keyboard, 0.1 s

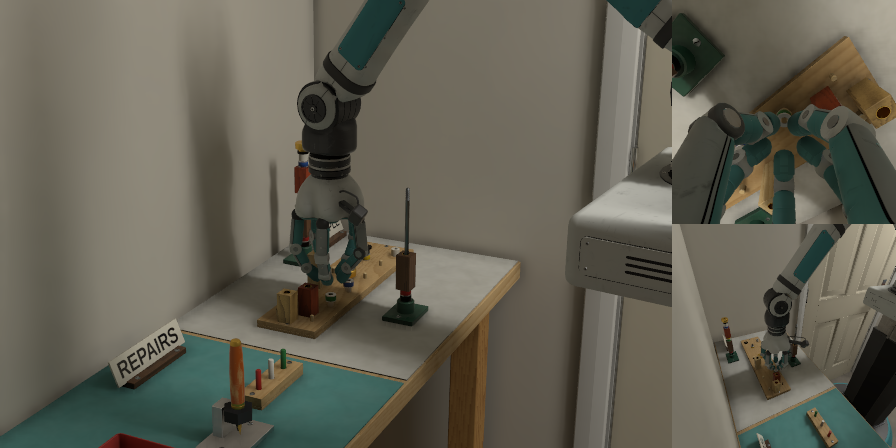R -10 615 1523, 0 100 0, -86 0 51, 22, tips 0 -19 147, 17 -5 147, 11 15 147, -11 15 147, -18 -6 146. Camera 683, 0 34 94, 100 0 0

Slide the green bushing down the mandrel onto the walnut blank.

> f5 s1
